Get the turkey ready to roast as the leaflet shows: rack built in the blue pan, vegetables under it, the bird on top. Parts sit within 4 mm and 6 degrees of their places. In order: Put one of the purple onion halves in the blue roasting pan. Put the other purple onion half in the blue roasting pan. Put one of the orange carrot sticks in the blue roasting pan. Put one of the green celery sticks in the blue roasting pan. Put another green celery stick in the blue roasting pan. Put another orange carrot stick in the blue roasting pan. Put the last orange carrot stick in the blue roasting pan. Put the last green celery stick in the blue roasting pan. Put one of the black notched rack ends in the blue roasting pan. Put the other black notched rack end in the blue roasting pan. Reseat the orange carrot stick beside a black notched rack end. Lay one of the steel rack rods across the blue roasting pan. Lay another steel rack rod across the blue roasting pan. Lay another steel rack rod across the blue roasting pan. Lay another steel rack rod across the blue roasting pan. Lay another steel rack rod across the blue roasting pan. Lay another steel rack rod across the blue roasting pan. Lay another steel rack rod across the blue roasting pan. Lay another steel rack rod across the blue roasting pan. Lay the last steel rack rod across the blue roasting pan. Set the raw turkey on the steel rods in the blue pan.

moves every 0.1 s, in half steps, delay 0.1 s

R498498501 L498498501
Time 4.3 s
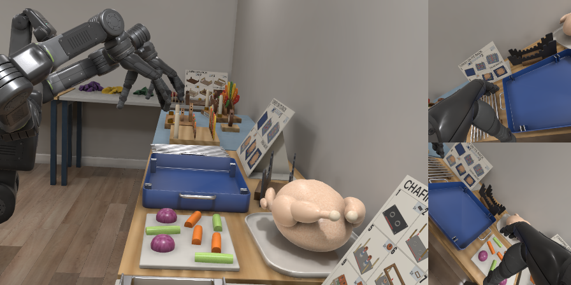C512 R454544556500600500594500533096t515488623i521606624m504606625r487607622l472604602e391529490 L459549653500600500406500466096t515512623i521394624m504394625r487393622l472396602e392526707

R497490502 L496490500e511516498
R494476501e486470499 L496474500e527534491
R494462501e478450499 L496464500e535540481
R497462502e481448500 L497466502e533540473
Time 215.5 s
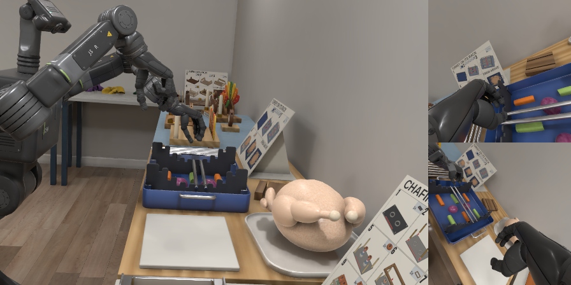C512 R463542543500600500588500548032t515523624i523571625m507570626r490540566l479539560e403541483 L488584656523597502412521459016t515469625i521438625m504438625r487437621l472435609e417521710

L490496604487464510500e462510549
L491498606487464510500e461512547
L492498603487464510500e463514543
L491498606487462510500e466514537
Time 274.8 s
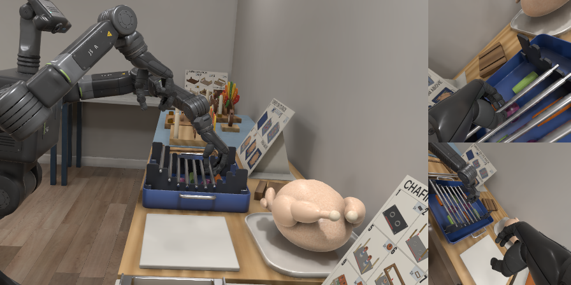C512 R463542543500600500588500548032t515523624i523571625m507570626r490540566l479539560e403541483 L504606629483598502402483499011t515467624i521440626m504441626r487443622l472445609e435540686

Lt500501500i500497500m500497500r500495500l500495500
Ll500494500
Ll500493500
hold
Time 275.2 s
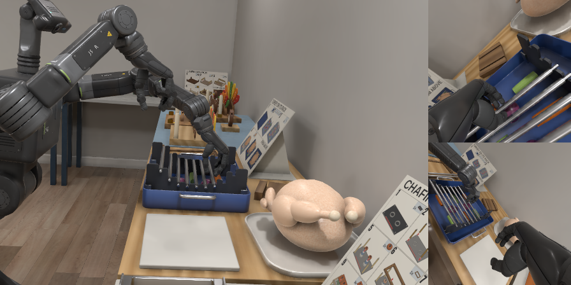C512 R463542543500600500588500548032t515523624i523571625m507570626r490540566l479539560e403541483 L504606629483598502402483499016t515469624i521437626m504438626r487438622l472440609e435540686

L498490501
L498480501
L498460501i500501500
L498442504500498500500
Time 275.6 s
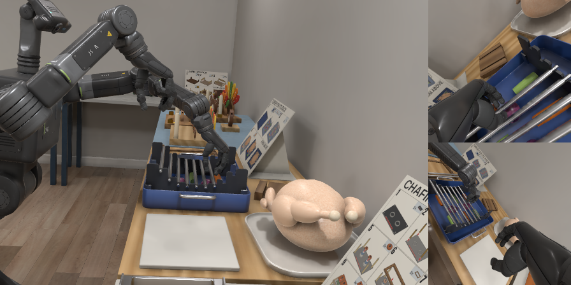C512 R463542543500600500588500548032t515523624i523571625m507570626r490540566l479539560e403541483 L504604628483599502401483499017t515469624i521437626m504437626r487437622l472435609e435539686

L496430512500494500500
L494428525498488501500e488462507
L488440542498478501500
L486452558497470502500m500501500
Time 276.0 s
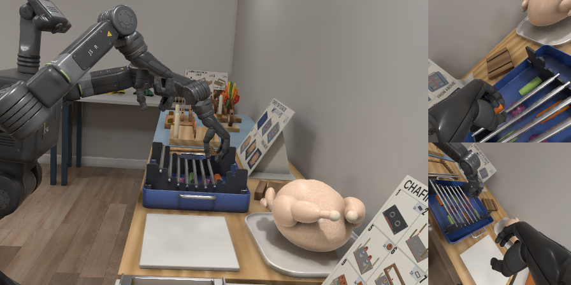C512 R463542543500600500588500548032t515523624i523571625m507570626r490540566l479539560e403541483 L504592631483598501402483494016t515469624i521438626m504437626r487437622l472435609e433533687

L485466568497464502500
L483476573497462502500
L483488576497460502500e479484538
L482494579497462502500
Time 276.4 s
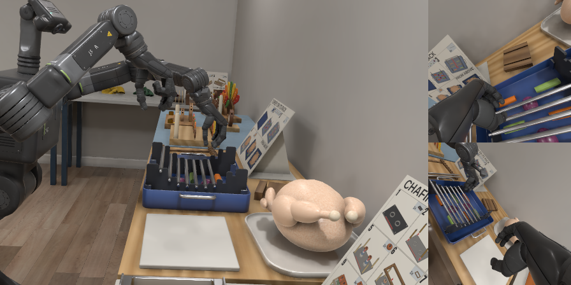C512 R463542543500600500588500548032t515523624i523571625m507570626r490540566l479539560e403541483 L501584643482598494406481472016t515469624i521438626m504438626r487437622l472435609e429528695

L482498579498462504500
L482500579498462504500
L482498579497462502500
L482498579497462502500
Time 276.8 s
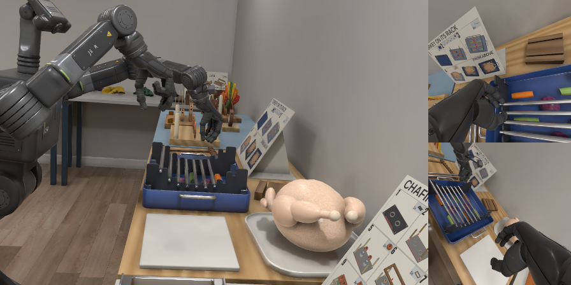C512 R463542543500600500588500548032t515523624i523571625m507570626r490540566l479539560e403541483 L498584659483598487418479447016t515469624i521438626m504438625r487437622l472435609e424527703

L480498580498460504500e477496532
L481500577498462504500e476496531
L481498577497462502500e475496532
L481498577497462502500
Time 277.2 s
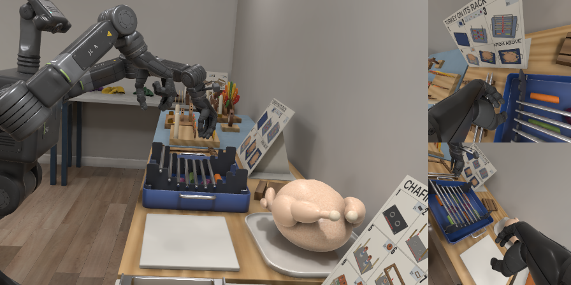C512 R463542543500600500588500548032t515523624i523571625m507570626r490540566l479539560e403541483 L495584674486597480436476427016t515469624i521438626m504438625r487437622l472435609e419527711

L482498579497462502500
L482500579497462502500
L482504574497462502500
L481510570498462504500
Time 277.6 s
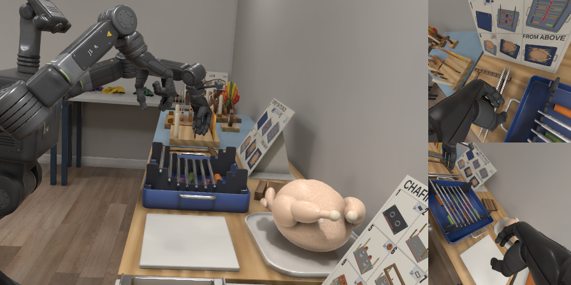C512 R463542543500600500588500548032t515523624i523571625m507570626r490540566l479539560e403541483 L492584690491596474458473413016t515469624i521438626m504438625r487437622l472435609e414528718

L483526561498462504500
L486540555497462502500e494514513
L486554550498460501500
L487556548498462501500
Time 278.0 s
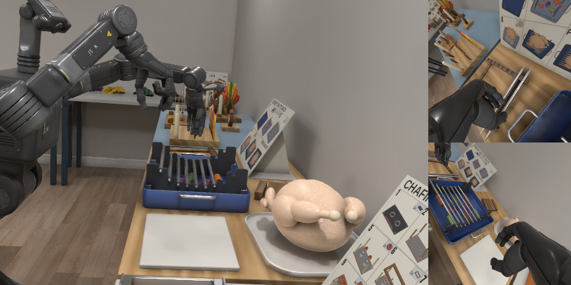C512 R463542543500600500588500548032t515523624i523571625m507570626r490540566l479539560e403541483 L489589703497595470484470406016t515469624i521438626m504438625r487437622l472435609e412531722

L486558543497464502500
L489554539497466502500
L490540530498474501500
L493524519498484501500
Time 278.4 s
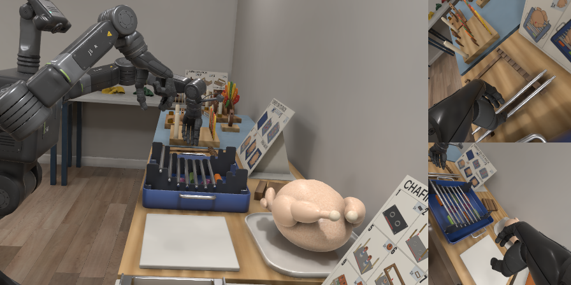C512 R463542543500600500588500548032t515523624i523571625m507570626r490540566l479539560e403541483 L487601712504595468510468406016t515469624i521438626m504438625r487437622l472435609e411536724

L496510509500492500500
hold
hold
hold
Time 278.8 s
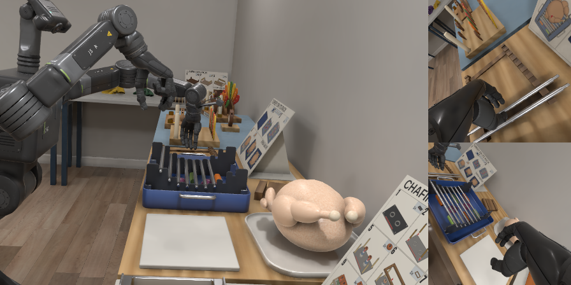C512 R463542543500600500588500548032t515523624i523571625m507570626r490540566l479539560e403541483 L486605715506595468517468407016t515469624i521438626m504438626r487437622l472435609e411538725

hold
hold
L498498497
hold
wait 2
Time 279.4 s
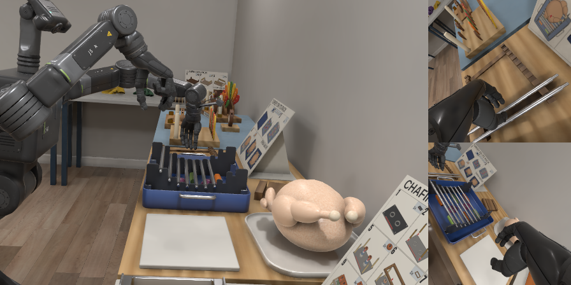C512 R463542543500600500588500548032t515523624i523571625m507570626r490540566l479539560e403541483 L486605714506595468517468407016t515469624i521438626m504438625r487437622l472435609e412538725

L499504498
L499512498
L499524498498498501500
L499532498
L498534497
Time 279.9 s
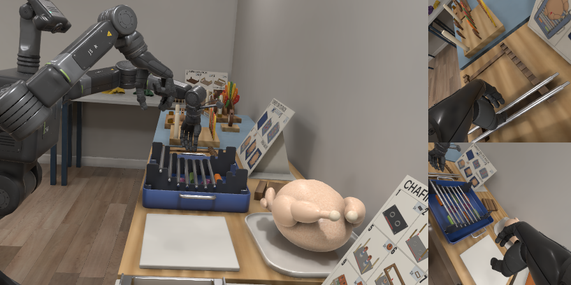C512 R463542543500600500588500548032t515523624i523571625m507570626r490540566l479539560e403541483 L486608714506595468517468407016t515469624i521438626m504438626r487437622l472435609e412539724

L499530498
L499522498e507506496
L497514499e501498497
hold
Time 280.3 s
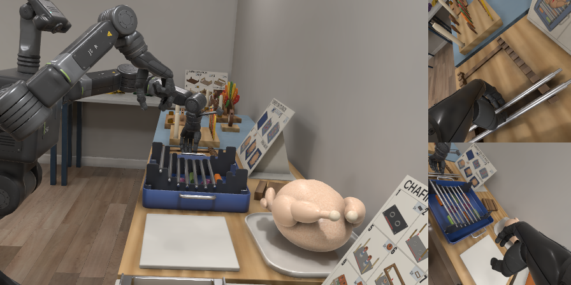C512 R463542543500600500588500548032t515523624i523571625m507570626r490540566l479539560e403541483 L486615713506594468518467407016t515469624i521438626m504438626r487437622l472435609e413542724

L498500501
hold
Lt500497500i500505500m500503500r500504500l501504500
Lt500495500i500507500m500506500r500506500l501506500
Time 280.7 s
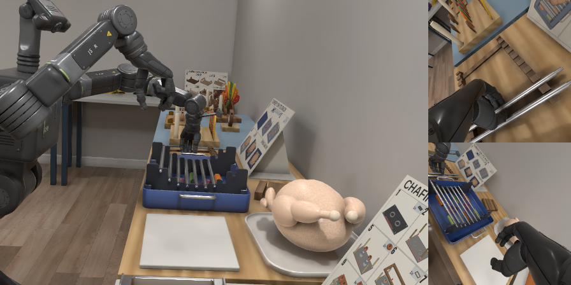C512 R462542543500600500588500548032t515523624i523571625m507570626r490540566l479539560e402541483 L486616713506594468518467407015t515468624i521438626m504438626r487437622l472435609e414542724

Li500507499r500506500
Lt500495500i500505499r500506499l500506500
Lt501495498i499505498m500501498r500507499l500507500
Lt501489496i499507498m500502498r501502499
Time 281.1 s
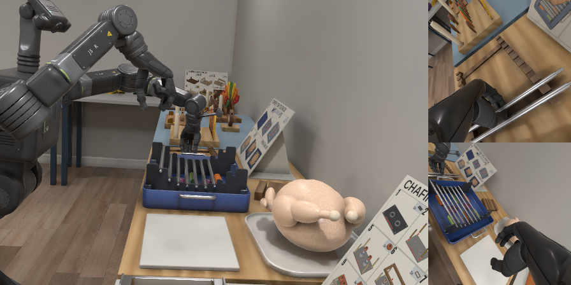C512 R463542543500600500588500548032t515523624i523571625m507570626r490540566l479539560e402541483 L486616714506595468518467407009t515466625i521443626m504442626r487443622l473441609e414542724

L497496499t502484494i499509497m501503498r501502499
L497490499i500508497r501503499
L497482499i500509497r500502499
L497462499m500504499r500503499
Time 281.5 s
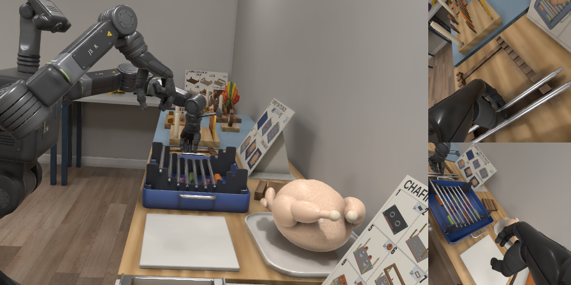C512 R463542543500600500588500548032t515523624i523571625m507570626r490540566l479539560e402541483 L486615713506595468518467407007t515465624i521444626m504442625r487443622l473447609e413541724

L499440498
L501420495502506499500
L502416485503512498500
L507428470505520497500
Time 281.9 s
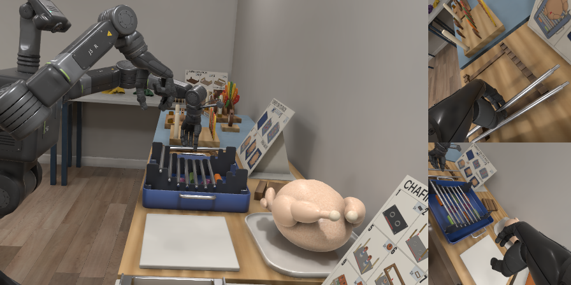C512 R463542543500600500588500548032t515523624i523571625m507570626r490540566l479539560e402541483 L486604713505595468516468407007t516465624i522443626m504443625r487444622l473447609e412538724

L512442458507528496500e502468485
L514454450509536495500e507470481
L514458445508538493500e507476484
L515458444508538493500e507480484
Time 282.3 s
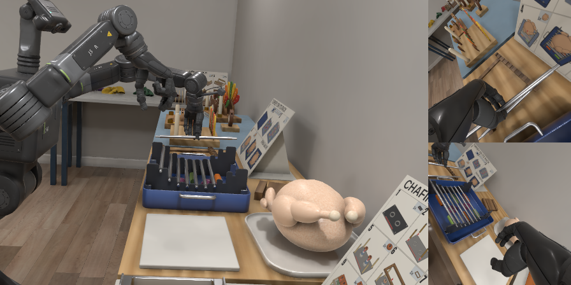C512 R463542543500600500588500548032t515523624i523571625m507570626r490540566l479539560e403541483 L489592705503596472498472404007t516465624i522443626m504443625r487444622l473447609e412531722

L515460447508536493500e507478481
L514466442508538493500
L514474442509538492500
L517484439509538492500
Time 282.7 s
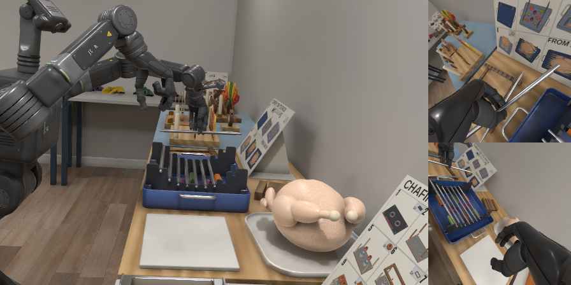C512 R463542543500600500588500548032t515523624i523571625m507570626r490540566l479539560e403541483 L492585694500597477471478407007t516465624i522443626m504443625r487444622l473447609e414527718

L516492437508536493500t500485495m500503499
L516496434509538495500
L516496434508538493500e517492474
L516496434509538492500
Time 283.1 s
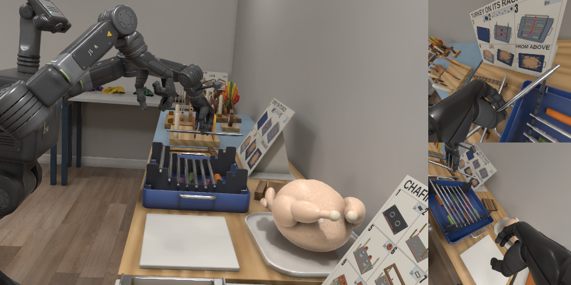C512 R463542543500600500588500548032t515523624i523571625m507570626r490540566l479539560e403541483 L496583681499599484446486417007t516465624i522443626m504443626r487444622l473447609e417526714

L517498436509538492500
L516498434508538493500
L515498435508538493500
L516496437508538493500
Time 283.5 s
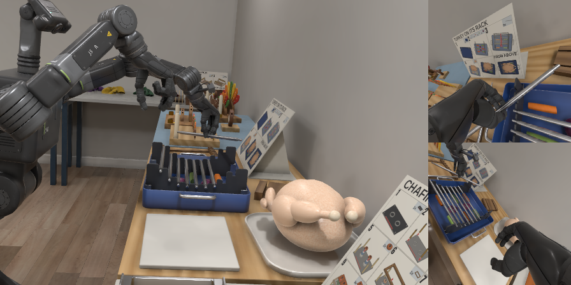C512 R463542543500600500588500548032t515523624i523571625m507570626r490540566l479539560e403541483 L500583667500600490425494434007t516465624i522443626m504443626r487444622l473447609e421525708

L517498436508538493500e518496468
L516498434508538493500
L515496435509536492500
L515498435508536493500
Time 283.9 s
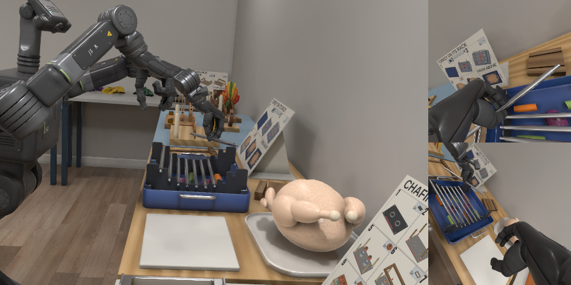C512 R463542543500600500588500548032t515523624i523571625m507570626r490540566l479539560e403541483 L504583654503600496410501457007t516465624i522443626m504443626r487444622l473447609e424524702

L516496437508538493500
L517500439508538493500
L515504440508536493500e515504467
L514516442506528494500
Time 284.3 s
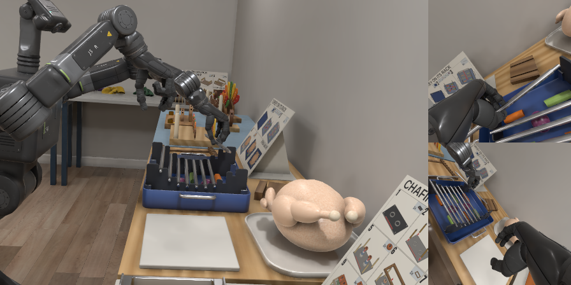C512 R463542543500600500588500548032t515523624i523571625m507570626r490540566l479539560e403541483 L508583640507600501402507483007t516465624i522443626m504443626r487444622l473447609e428526696

L511528449504520495500
L508536463502512496500
L505530478t499485495i499510496
L501518490
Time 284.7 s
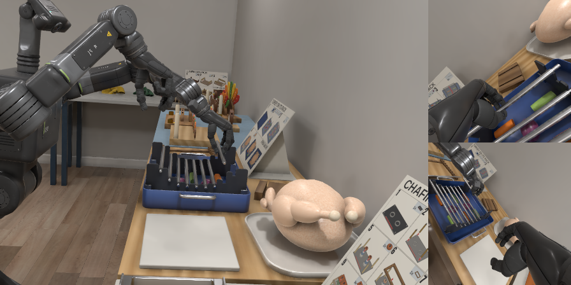C512 R463542543500600500588500548032t515523624i523571625m507570626r490540566l479539560e402541483 L511588630510599504401510499007t516465624i522443626m504443626r487444622l473447609e431529689

hold
hold
hold
hold
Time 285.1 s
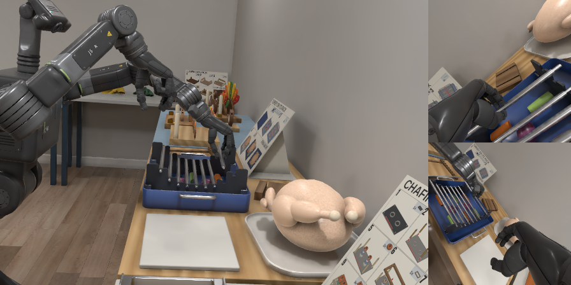C512 R463542543500600500588500548032t515523624i523571625m507570626r490540566l479539560e403541483 L511591628511599503401511499007t515465624i522444626m504443626r487444622l473447609e432531688

hold
hold
L499496505
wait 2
L497498502
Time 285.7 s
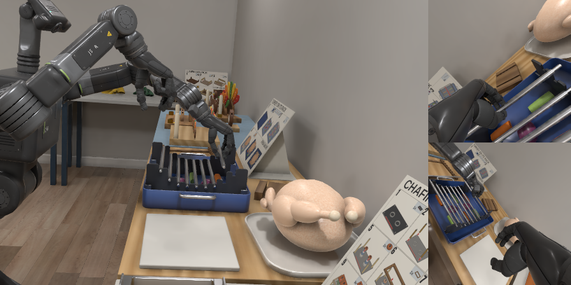C512 R463542543500600500588500548032t515523624i523571625m507570626r490540566l479539560e402541483 L511591628511599503401511499007t515465624i522444626m504443626r487444622l473447609e432531688

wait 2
L498500504500496500500
L498506504500492500500
L497514502496494500500
L497520502493498500500
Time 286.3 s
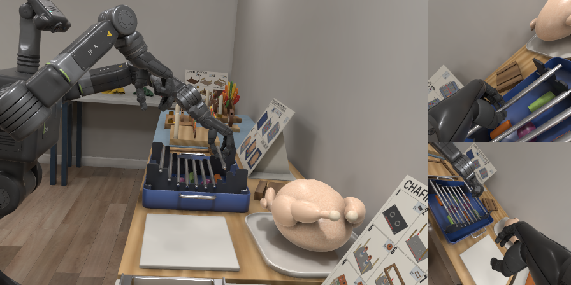C512 R463542543500600500588500548032t515523624i523571625m507570626r490540566l479539560e402541483 L511592629510599503401510496007t515465624i522444626m504443626r487444622l473447609e432531688

L498522504
L499522503e503508498
L498522501e505508492
L498520501e503512498
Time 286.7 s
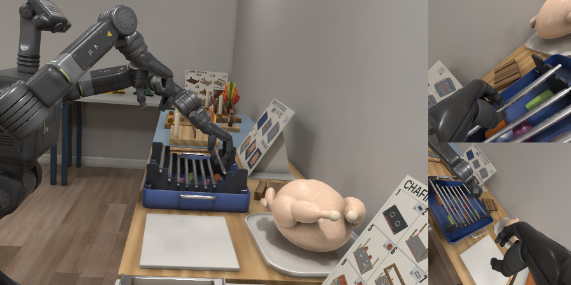C512 R463542543500600500588500548032t515523624i523571625m507570626r490540566l479539560e403541483 L511597629510599501401510495007t515465624i522444626m504443626r487444622l473447609e433534689

L496514505e501506502
L495510508
L497506507503500501500
L498506501504500500500
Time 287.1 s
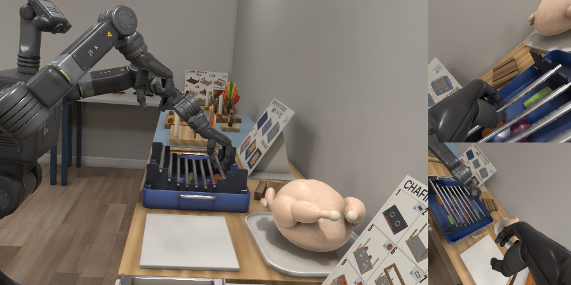C512 R463542543500600500588500548032t515523624i523571625m507570626r490540566l479539560e403541483 L511601629510599501401510495007t515465624i522444626m504443626r487444622l473447609e433535689

L499508498507500500500
L499506498507500500500t500489497i499507498m500502499
Lt500496499i500502499m500501500r500501500
Lt500501500i500499500m500499500r500499500l500499500
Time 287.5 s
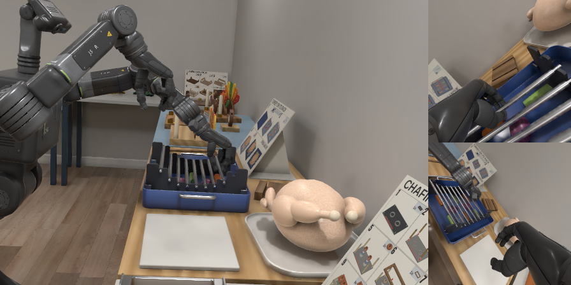C512 R463542543500600500588500548032t515523624i523571625m507570626r490540566l479539560e403541483 L511602629510599505401510496008t515466624i522443626m504443626r487444622l473447609e434535687

Lt500501500i500499500m500498500r500498500l500498500
Lt500502500i500498500m500498500r500497500l500497500
Lt500502500i500498500m500497500r500497500l500497500
Lt500503500i500497500m500497500r500497500l500497500
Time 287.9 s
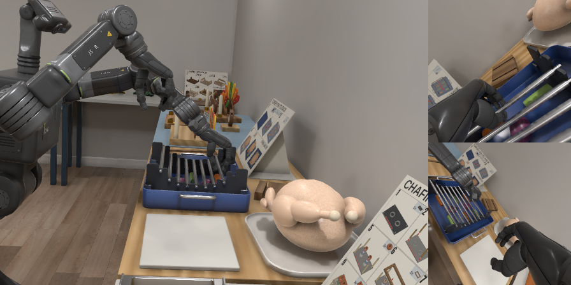C512 R463542543500600500588500548032t515523624i523571625m507570626r490540566l479539560e403541483 L511602629510599506401510496012t515468625i522441626m504441626r487442622l473445609e434535686

Lt500502500i500496500m500497500r500496500l500495500
Lt500500499l500494500
Lt500499500l500493500
Li499500500
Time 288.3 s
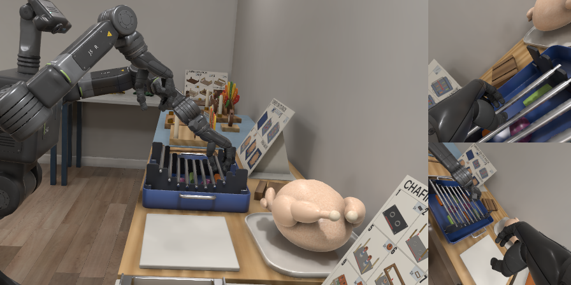C512 R463542543500600500588500548032t515523624i523571625m507570626r490540566l479539560e403541483 L511602629510599506401510496017t515469624i522437626m504438626r487438622l473439609e434535686

L498490501i499501499
L498480501
L498462504
L497448507498498501500
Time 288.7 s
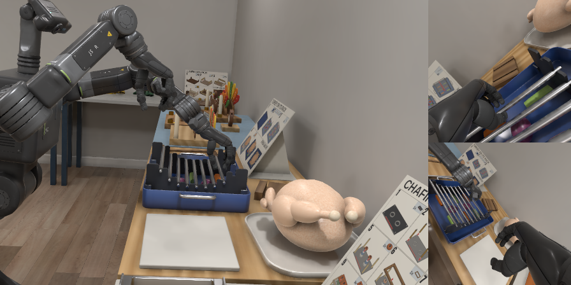C512 R463542543500600500588500548032t515523624i523571625m507570626r490540566l479539560e403541483 L511600629510599506401510496016t515469625i521438625m504438626r487437622l473435609e434535686

L493440516497490502500
L490442530497482502500e486466511
L485450544495474503500
L483460557491468505500
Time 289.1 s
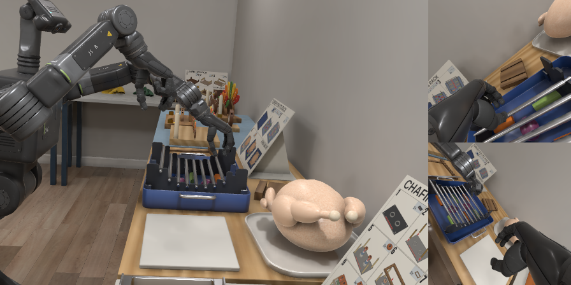C512 R463542543500600500588500548032t515523624i523571625m507570626r490540566l479539560e403541483 L510589633509600504401509487016t515469625i521438625m504438626r487437622l473435609e432529688

L480476564490464506500
L481484570490462506500
L479492569492464507500e484492531
L479494569492464507500e483490529
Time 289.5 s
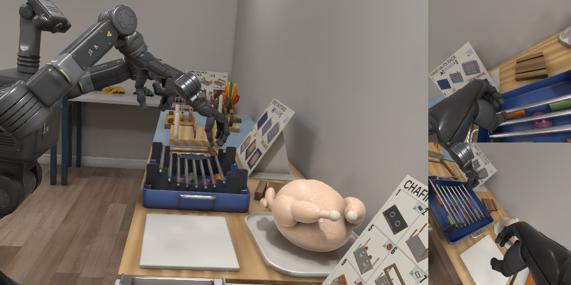C512 R463542543500600500588500548032t515523624i523571625m507570626r490540566l479539560e403541483 L506584646504600499408503462016t515469625i521438625m504438626r487437622l473435609e428526695

L477498570491464505500e484494531
L477498570491464505500e481498535
L478498572491464505500e484500531
L480498571491462508500e483500529
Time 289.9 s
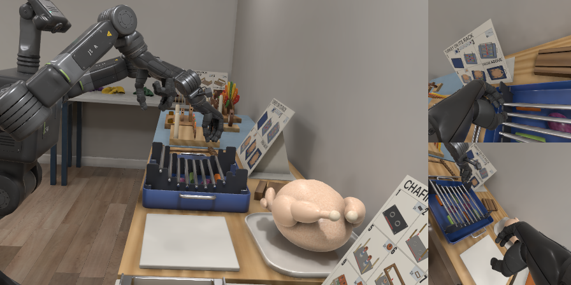C512 R463542543500600500588500548032t515523624i523571625m507570626r490540566l479539560e403541483 L502584660501600493420497440016t515469625i521438625m504438626r487437622l473435609e424525702

L479498569491464508500
L479498569491464505500
L478500572491464505500
L478498572492464507500
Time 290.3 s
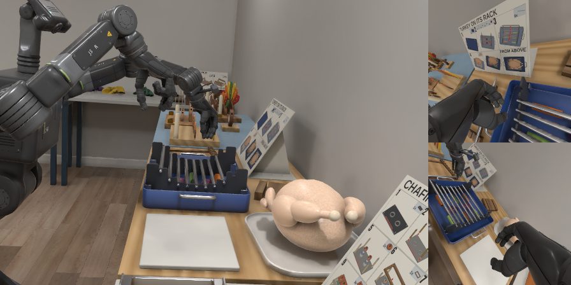C512 R463542543500600500588500548032t515523624i523571625m507571626r490540566l479539560e403541483 L498584674500599486439489421016t515469625i521438625m504438626r487437622l473435609e421525709

L477498570491464508500
L477500570491462505500e481502526
L478508565491464505500e483502522
L481516561491464505500
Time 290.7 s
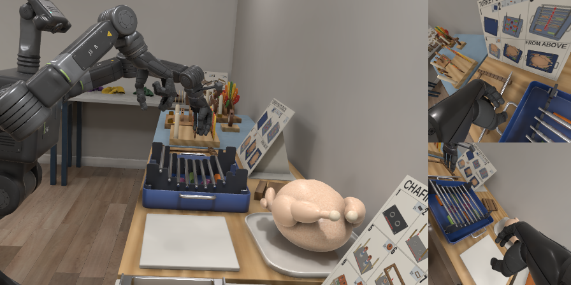C512 R463542543500600500588500548032t515523624i523571625m507570626r490540566l479539560e403541483 L493584688500598480463481409016t515469625i521438625m504438626r487437622l473435609e416527715

L483532553490464506500
L484546547490464506500
L485552544492464507500
L485554542492464507500
